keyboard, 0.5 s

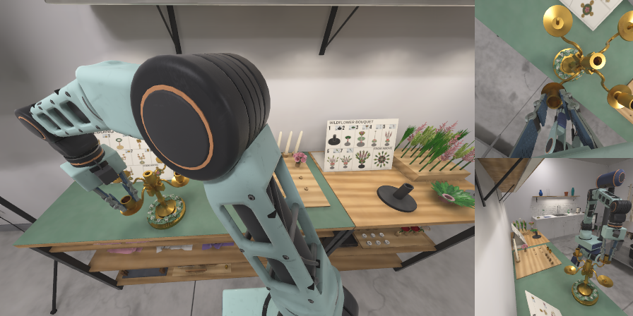R -341 413 289, 0 100 6, 53 -5 85, 30. Base. Camera 677, 0 64 77, 100 0 0

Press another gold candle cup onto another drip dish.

> r10 w3 k2 x12
